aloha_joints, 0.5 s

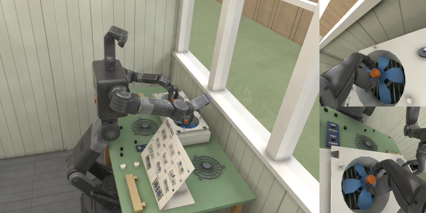R joints 75 6 -84 41 112 -91 -107, 496 -24 900, 0 0 -100, -76 65 0, 36, tips 15 21 124, 23 72 126, 6 72 125, -10 40 66, -22 39 59. L joints 38 41 -45 107 20 -91 69, 496 259 899, 0 0 -100, -89 -46 0, 36, tips 15 -21 124, 23 -72 126, 6 -72 125, -10 -40 66, -21 -39 59. Torso joints 352. Base. Camera -201 -1441 2006, 28 79 -54, 95 -29 6
[0.655, 0.717, -0.791, 1.875, 0.341, -1.589, 1.207, 0.38, 0.015, -0.021, 0.124, 0.023, -0.072, 0.126, 0.006, -0.072, 0.125, -0.010, -0.040, 0.066, -0.021, -0.039, 0.059, 1.304, 0.107, -1.458, 0.723, 1.949, -1.595, -1.860, 0.38, 0.015, 0.021, 0.124, 0.023, 0.072, 0.126, 0.006, 0.072, 0.125, -0.010, 0.040, 0.066, -0.022, 0.039, 0.059, 0.352, 0.000, 0.000, 0.000]

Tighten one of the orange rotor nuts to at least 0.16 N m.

[0.655, 0.726, -0.789, 1.880, 0.356, -1.572, 1.183, 0.20, 0.015, -0.032, 0.122, 0.024, -0.063, 0.124, 0.006, -0.063, 0.124, -0.010, -0.040, 0.066, -0.021, -0.039, 0.059, 1.301, 0.116, -1.453, 0.734, 1.949, -1.583, -1.834, 0.12, 0.015, 0.029, 0.124, 0.024, 0.066, 0.126, 0.007, 0.067, 0.125, -0.010, 0.040, 0.066, -0.021, 0.039, 0.059, 0.352, 0.000, 0.000, 0.000]
